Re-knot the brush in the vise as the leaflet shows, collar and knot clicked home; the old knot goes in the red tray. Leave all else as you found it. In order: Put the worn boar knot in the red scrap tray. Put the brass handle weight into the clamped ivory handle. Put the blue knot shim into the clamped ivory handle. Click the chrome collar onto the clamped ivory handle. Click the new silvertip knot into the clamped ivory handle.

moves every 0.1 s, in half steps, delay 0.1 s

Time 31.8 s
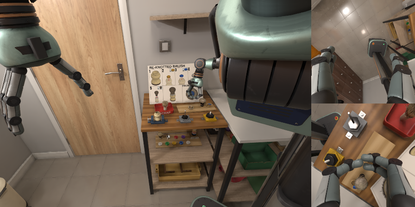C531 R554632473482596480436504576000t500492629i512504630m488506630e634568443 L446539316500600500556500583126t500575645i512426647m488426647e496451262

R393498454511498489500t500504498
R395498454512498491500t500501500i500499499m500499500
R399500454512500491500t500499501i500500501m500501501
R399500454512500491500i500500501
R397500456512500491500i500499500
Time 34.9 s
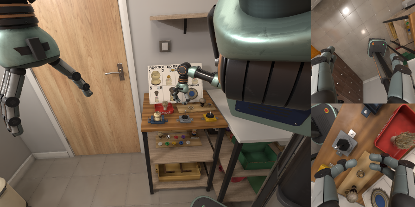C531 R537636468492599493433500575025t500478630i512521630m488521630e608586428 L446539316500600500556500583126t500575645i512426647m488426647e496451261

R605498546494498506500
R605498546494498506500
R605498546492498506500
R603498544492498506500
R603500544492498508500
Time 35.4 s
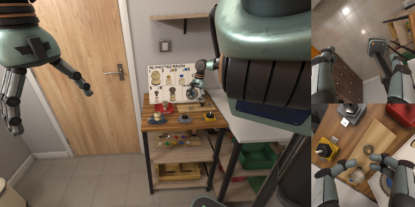C531 R567636481486598486432501574025t500478630i512521630m488521630e641558446 L446539316500600500556500583126t500575645i512426647m488426647e496451262

R603506542492498508500
R601514542492498508500
R582526529494498508500
R561538516494496506500
R538546500496496504500
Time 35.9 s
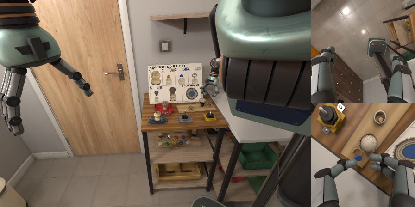C531 R590639491480596481431500572025t500478630i512521630m488521630e648543451 L446539316500600500556500583126t500575645i512426647m488426647e496451262

R519544491496496504500
R508526492
hold
hold
hold
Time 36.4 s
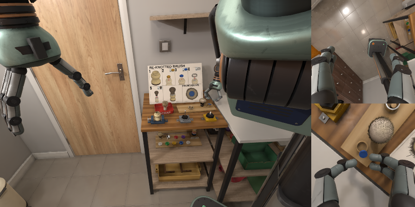C531 R595648490477595477429500571025t500478630i512521630m488521630e647552447 L446539316500600500556500583126t500575645i512426647m488426647e496451262

hold
hold
R500498496
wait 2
R502496498
hold
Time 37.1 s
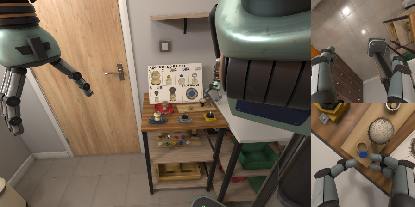C531 R595648490478595478429500571025t500478630i512521630m488521630e647552447 L446539316500600500556500583126t500575645i512426647m488426647e496451262

R500500498
R498516492
R493530488
R491534488
R493526490t500506499i500496500m500496500
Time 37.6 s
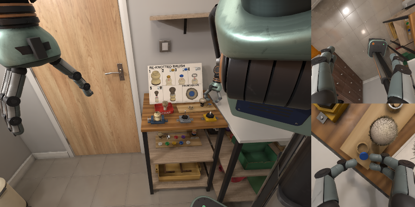C531 R594651489478595477429500571025t500478630i512521630m488521630e645556445 L446539316500600500556500583126t500575645i512426647m488426647e496451262

R498514492i500495500m500495500
R500504496t500506500
R500500498i500495500m500495500
Rt500497500i500495500m500500501
Rt500499499i500499499m500499499
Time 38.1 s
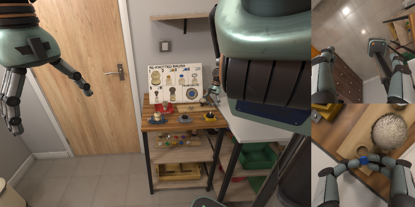C531 R593655488478595478429500571015t500484630i512516631m488517631e643560443 L446539316500600500556500583126t500575645i512426647m488426647e496451262

Rt500501498i500498498m500498498
Rt500504498i500498498m500496498
Rt500502500i500499500m500498500
R502494498
R502488500t500502499i500499500m500497499
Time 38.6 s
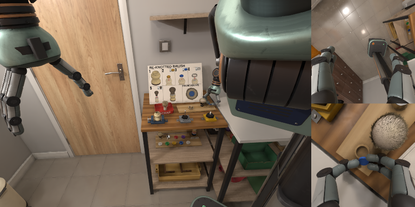C531 R593655488478595478429500571015t500483629i512514629m488516630e643560443 L446539316500600500556500583126t500575645i512426647m488426647e496451262

R502484500i500498499m500496498
R502482500t500503498
R502484500t500503499
hold
hold
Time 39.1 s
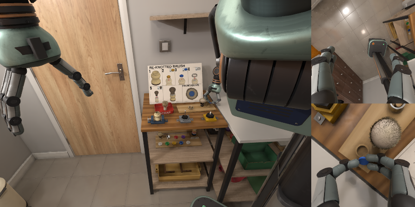C531 R593652488478595478429500571014t500483629i512513629m488516631e645557445 L446539316500600500556500583126t500575645i512426647m488426647e496451262

hold
R506472506502502498500
R507444510502504498500
R488428503504504496500
R463428488506502494500
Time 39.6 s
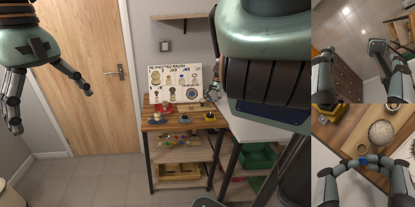C531 R594647490478595479430500572014t500483629i512513629m488516631e648550448 L446539316500600500556500583126t500575645i512426647m488426647e496451262

R432440472506502494500
R410456461506500494500
R397472458506500494500
R393482456506500494500
R393492454508500494500
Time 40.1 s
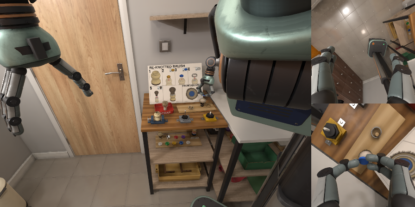C531 R576633483484597484431501572014t500483629i512513629m488516631e646547450 L446539316500600500556500583126t500575645i512426647m488426647e496451262

R395496454508500494500
R391498452508500494500t500504498
R391498452508498494500
R393498450508498494500t500505497i500498500m500496499
R397500452506498494500
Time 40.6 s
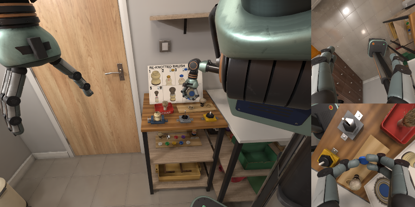C531 R547632472490599490431500572013t500484629i512513629m488515630e620579435 L446539316500600500556500583126t500575645i512426647m488426647e496451262

R395500450506500494500
R397500450508500494500i500497499
R395502448508498494500t500505497m500495498
R399504452508498494500
R395506452506498496500
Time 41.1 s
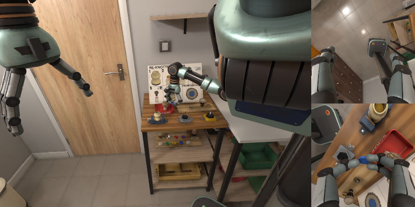C531 R519633459496600495430500572013t500484629i512514630m488515631e586589418 L446539316500600500556500583126t500575645i512426647m488426647e496451262

R399510454506500496500
R422514463506500496500
R450516473
R477510487
hold
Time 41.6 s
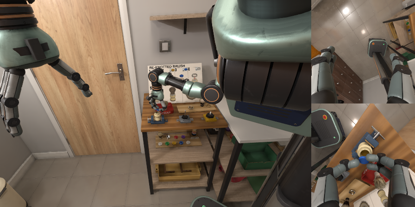C531 R496636449501600499430501571013t500484629i512514630m488515631e564584407 L446539316500600500556500583126t500575645i512426647m488426647e496451261

R502498502
hold
R506498500502502500500
R524494501502514500500
R544492503500528500500
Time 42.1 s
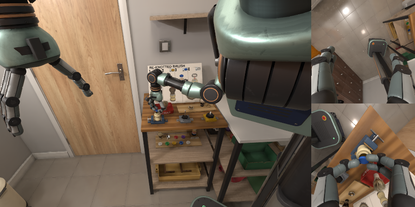C531 R496637448500600500430500571013t500484629i512514630m488515631e563584406 L446539316500600500556500583126t500575645i512426647m488426647e496451261

R560502504500536500500
R566516506500538502500
R568530504500538500500
R564540506500538500500
R560554504500538500500
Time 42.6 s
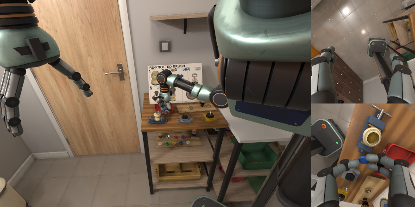C531 R510639449500600501455499589013t500484629i512514630m488515631e576590405 L446539316500600500556500583126t500575645i512426647m488426647e496451261

R550562505498532500500
R532556502498520500500
R512542501500508500500
R502532500
R500528500t500504498i500498500m500496498
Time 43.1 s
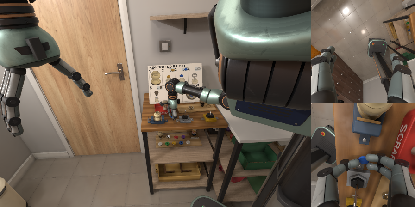C531 R520653450500600500477500597013t500484629i512514630m488515631e586592405 L446539316500600500556500583126t500575645i512426647m488426647e496451261

R502518500t500501499i500499500m500499499
R500508500t500499500i500501500m500501500
R500504500t500498500i500502500m500503500
R500506500t500496500i500504500m500504500
Rt500495500i500505500m500505500
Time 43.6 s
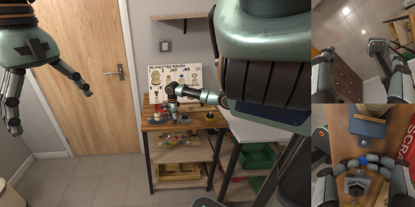C531 R520658450500600500476500597015t500483629i512515630m488516631e585592406 L446539316500600500556500583126t500575645i512426647m488426647e496451261

Ri500505500m500504500
Rm500504500
Rm500503500
hold
Rm500501500
hold
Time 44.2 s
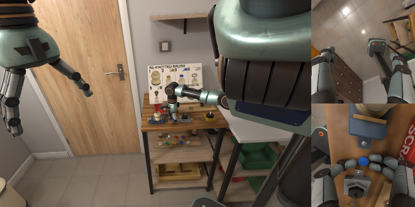C531 R519659450500600500476500597026t500478629i512520630m488521631e585592406 L446539316500600500556500583126t500575645i512426647m488426647e496451261

hold
R502500502m500499500
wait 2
R502498500500502500500
Rt500505500i500496500m500495500
R504498498
Ri500496500
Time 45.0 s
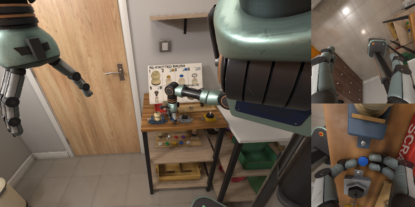C531 R519659451500600500477500597022t500480629i512519630m488519630e585592406 L446539316500600500556500583126t500575645i512426647m488426647e496451261

R504498498t500503500i500496500m500495500
Rt500503500i500496500m500495500
Rt500498500i500496500m500498500
Rt500500499i500499499m500499499
R502492500t500502498i500498498m500498498
R502478500t500504498
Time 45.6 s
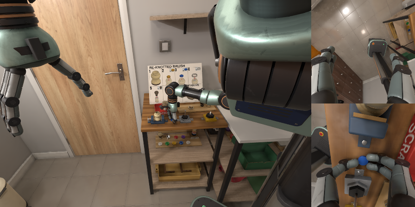C531 R520658450500600500477500597016t500481629i512515630m488514631e585592405 L446539316500600500556500583126t500575645i512426647m488426647e496451261

R498460502t500502499i500499499m500499499
R494444502
R474432502500500502500t500502499m500498499
R448428497t500503499i500497499m500497499
R426434496500498500500
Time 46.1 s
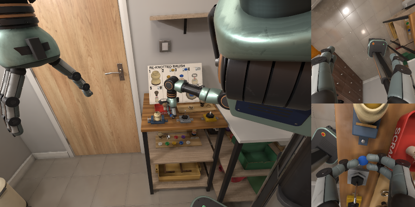C531 R517648450500600500477500597015t500482629i512515630m488514630e583592406 L446539316500600500556500583126t500575645i512426647m488426647e496451261

R413446493t500504499
R419466493500496498500
R438486494
R466500494t500504498
R488502497
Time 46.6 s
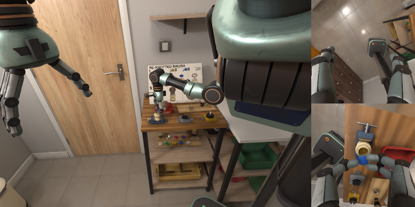C531 R496637449501600500475500597015t500482630i512515630m488514630e563584407 L446539316500600500556500583126t500575645i512426647m488426647e496451261

hold
R504498502500500502500
hold
hold
R500502502492500496500
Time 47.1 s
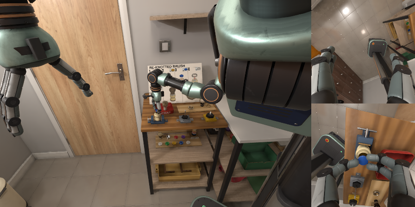C531 R496637449500600500475500597015t500482630i512515630m488514630e563584407 L446539316500600500556500583126t500575645i512426647m488426647e496451261

R500504502484500493500
R500508504486500493500
R502512502492500496500t500503498i500498499
R504508500t500501500i500499500m500499500
R504502498t500499500i500501500m500501500
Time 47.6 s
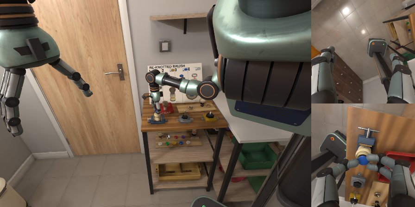C531 R495639449504600491475510596015t500482630i512515630m488514630e561581412 L446539316500600500556500583126t500575645i512426647m488426647e496451261

Rt500498500i500502500m500502500
R502500500t500496500i500504500m500504500
Rt500495500i500506500m500506500
hold
Rt500498500m500504500
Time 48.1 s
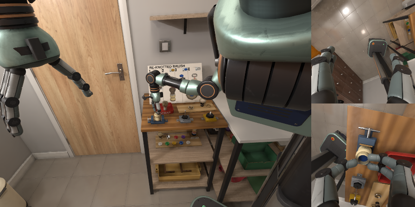C531 R495640449504599491475510596023t500478630i512519630m488519630e561581412 L446539316500600500556500583126t500575645i512426647m488426647e496451261

R504494500t500498500i500503500m500503500
R510480503500498500500t500492501i500508500m500509500
R523468509500494500500m500508500
R545476523500490502500t500494500
R570492534502484504500t500498499
